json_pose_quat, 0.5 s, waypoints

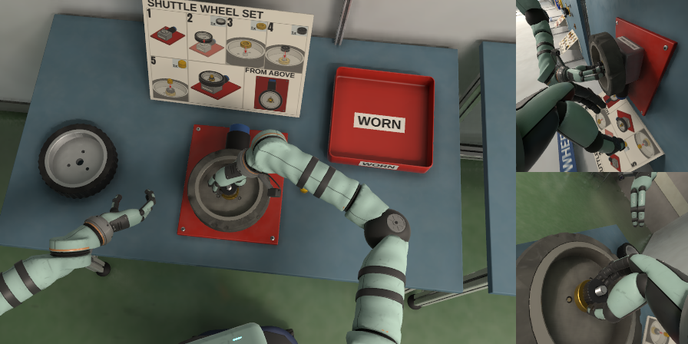R 520 -14 121, 0 1 -100, -5 100 1, 30, tips 8 19 104, 21 61 105, 6 61 105. L 492 201 183, 82 0 -57, 0 100 -1, 52, tips 13 -7 105, 18 -71 105, 4 -72 105. Base. Camera 140 -60 1324, 32 -2 -95, -7 -100 0
{"right": {"position": [0.520, -0.014, 0.121], "rotation": [0.002, -0.027, 1.000, 0.004], "gripper": 0.030, "thumb": [0.008, 0.019, 0.104], "index": [0.021, 0.061, 0.105], "middle": [0.006, 0.061, 0.105]}, "left": {"position": [0.492, 0.201, 0.183], "rotation": [0.462, -0.001, 0.887, -0.002], "gripper": 0.052, "thumb": [0.013, -0.007, 0.105], "index": [0.018, -0.071, 0.105], "middle": [0.004, -0.072, 0.105]}, "base": [0.000, 0.000, 0.000]}

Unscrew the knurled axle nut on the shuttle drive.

{"right": {"position": [0.519, -0.016, 0.121], "rotation": [0.002, -0.026, 1.000, -0.001], "gripper": 0.042, "thumb": [0.009, 0.011, 0.104], "index": [0.021, 0.069, 0.105], "middle": [0.006, 0.068, 0.105]}, "left": {"position": [0.491, 0.201, 0.184]}}
